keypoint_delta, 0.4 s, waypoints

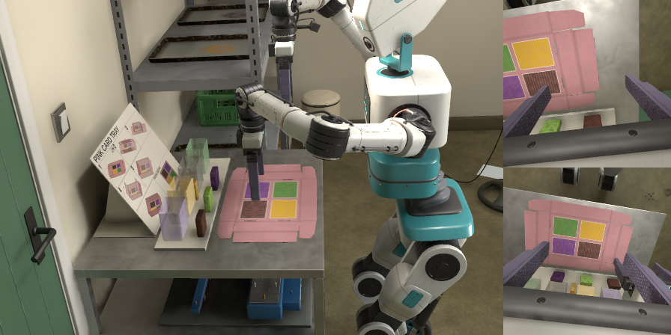R 56 639 1654, 0 100 0, -9 0 -100, 128. L -42 822 1484, 1 100 1, -9 1 -100, 128. Base. Camera 1003, -3 46 89, 100 7 0

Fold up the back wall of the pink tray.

R503533503496499497497500506 L487514527500497514497502478 B500500500
